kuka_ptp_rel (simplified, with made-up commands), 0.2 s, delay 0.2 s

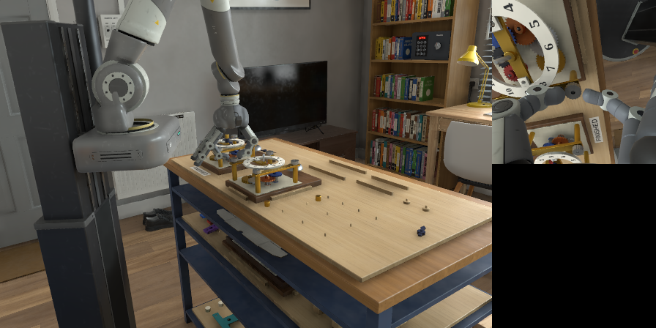R joints -10 24 39 138 -42 32 -124, 305 256 111, 0 0 -100, -97 -24 0, 24, tips 0 -25 158, 30 119 162, 0 23 160, -30 122 160. Torso joints 835. Base. Camera 357 -942 461, -1 95 -30, 100 -1 -5

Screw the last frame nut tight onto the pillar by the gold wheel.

PTP_REL {A1 3.33, A2 1.42, A3 3.59, A4 0.08, A5 -3.52, A6 1.51, A7 -15.17}
